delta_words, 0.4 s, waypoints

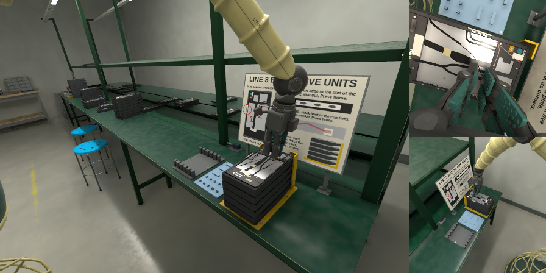R 198 325 569, -11 99 12, 74 0 67, 13. Camera 503, -4 41 91, 100 9 0

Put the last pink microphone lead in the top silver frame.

R left 38 up 66 near 34 tipaway 0 open 73
